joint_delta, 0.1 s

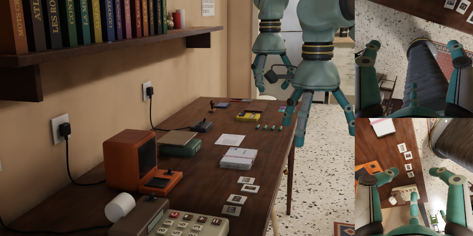R joints 3 127 2 123 -81 88 91, 329 -393 332, 1 1 -100, -2 100 1, 73, tips 0 -45 147, 38 23 147, -39 23 147. L joints 121 -2 -107 86 -85 92 -38, 444 -85 293, 0 0 -100, 0 -100 0, 142, tips 0 82 147, 71 -41 147, -71 -41 147. Torso joints 336. Camera 1015 513 536, -39 -89 -26, -91 41 -3

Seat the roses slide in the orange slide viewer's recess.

R571470421497466518435501i500500500m500500500
